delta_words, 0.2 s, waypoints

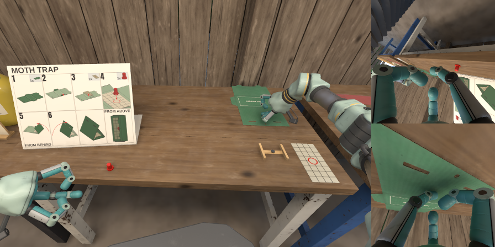R 362 499 667, -24 86 45, -97 -25 -2, 12, tips 0 3 145, 17 9 108, -17 10 108. L -277 431 234, 66 67 34, -74 64 18, 10, tips 0 0 147, 17 -9 109, -17 -9 108. Base. Camera 513, 0 64 77, 100 0 0

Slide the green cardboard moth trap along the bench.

R left 2 down 6 tipaway 0 open 2t500490505i500500500m500500500 L right 0 tipaway 0 open 1t500500499i500500500m500500500 B500500500
